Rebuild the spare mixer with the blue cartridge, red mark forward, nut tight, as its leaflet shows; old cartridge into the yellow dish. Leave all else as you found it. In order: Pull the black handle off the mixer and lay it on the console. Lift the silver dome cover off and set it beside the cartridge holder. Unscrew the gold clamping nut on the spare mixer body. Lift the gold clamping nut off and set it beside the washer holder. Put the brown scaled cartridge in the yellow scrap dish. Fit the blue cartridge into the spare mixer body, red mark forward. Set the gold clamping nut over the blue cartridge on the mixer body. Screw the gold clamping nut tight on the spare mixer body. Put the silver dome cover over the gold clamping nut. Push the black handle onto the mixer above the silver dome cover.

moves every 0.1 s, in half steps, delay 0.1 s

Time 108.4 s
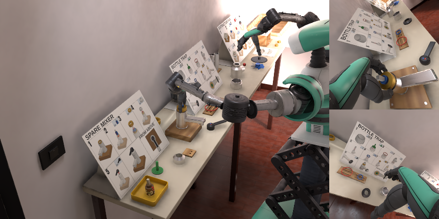C530 R606688701500600499422501563096t515488623i521606624m504606625r487607622l472604602e690664736 L515733641500600500480500402047t516484624i524421625m505423626r490457556l478458551e563685557

Lt499502500i499499500m501497500r500502506l501502505
Lr500501504l501501504
L500496500t500501500i500498500m501498500r500501506
L500474500i500498500r500501505l500500502
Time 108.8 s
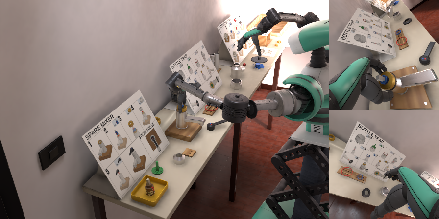C530 R606688701500600499422501563096t515488623i521606624m504606625r487607622l472604602e690664736 L515733641500600500480500402053t515488624i523419625m506419626r490459561l479460555e563685557

L500448500r500502503
L502424499500498500500r500500502l500500502
L501414493t500503500i500498500m500497500r500500501
L499430463500492500500t500504500i500496500m500496500l500500502e512482479
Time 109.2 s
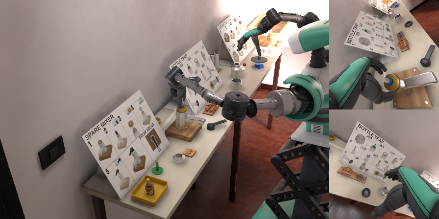C530 R606688701500600499422501563096t515488623i521606624m504606625r487607622l472604602e690664736 L515721641500600500481500402057t515489624i524417625m506418626r490460565l478460557e563682558

L493456431500486500500i500497500e522494452
L490490406500484500500
L489514393500486500500
L490524390499488498500l501501501
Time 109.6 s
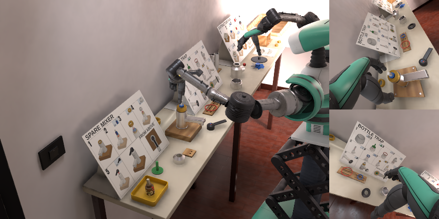C530 R606688701500600499422501563096t515488623i521606624m504606625r487607622l472604602e690664736 L513714626499600500490500400063t515492624i524414625m507414626r490460566l478460559e569684546

L488526391499488498500
L489528393500488500500
L489532395500486500500
L492542400500486500500
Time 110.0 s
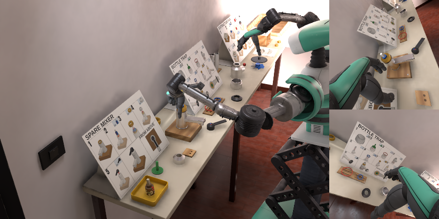C530 R606688701500600499422501563096t515488623i521606624m504606625r487607622l472604602e690664736 L511720604500600501499501400064t515493624i524414625m507414626r490460566l479461560e577691534

L491556407497484499500
L492576425497484499500
L493590442500484500500
L496598462500486500500
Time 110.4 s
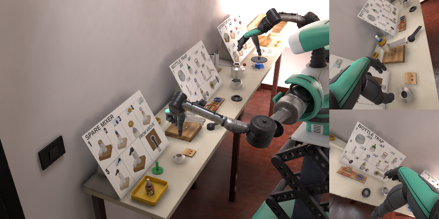C530 R606688701500600499422501563096t515488623i521606624m504606625r487607622l472604602e691664736 L510733586500600500511500401064t515493624i524414625m507414626r490460566l479461560e584696527

L497596479500488500500e517518490
L499578494500492500500
L500554500
L500526500498498501500
